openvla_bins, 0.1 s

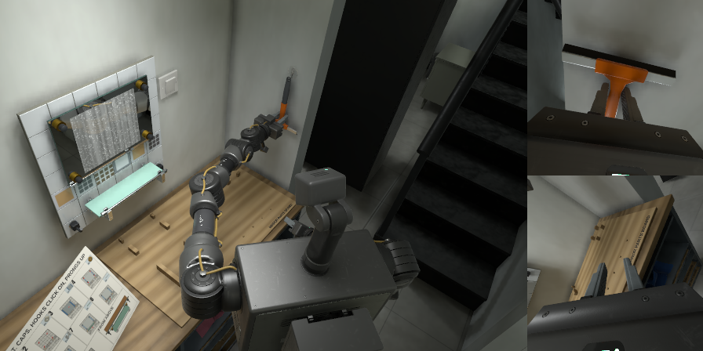R 107 182 1522, -48 -30 82, 71 42 57, 30. L 74 -240 1578, 58 -52 63, -80 -48 35, 24. Base. Camera 1315, 12 -70 -70

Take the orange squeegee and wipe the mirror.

128 128 128 128 128 128 71 124 130 123 128 128 128 28 128 128 128
